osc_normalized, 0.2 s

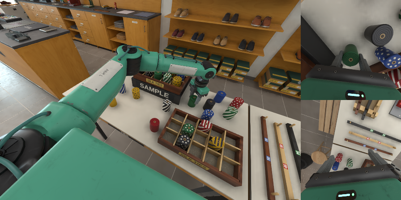R 704 -422 262, 0 1 -100, -92 -40 0, 110. L 669 -8 55, 0 0 -100, -72 -69 0, 49. Base. Camera 128 32 564, 61 29 -74, 43 -90 0

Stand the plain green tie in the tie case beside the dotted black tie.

[0.000, 0.000, 0.000, 0.000, 0.000, 0.000, -1.00, -0.002, 0.001, 0.015, 0.000, 0.000, 0.000, 0.28, 0.000, 0.000, 0.000]
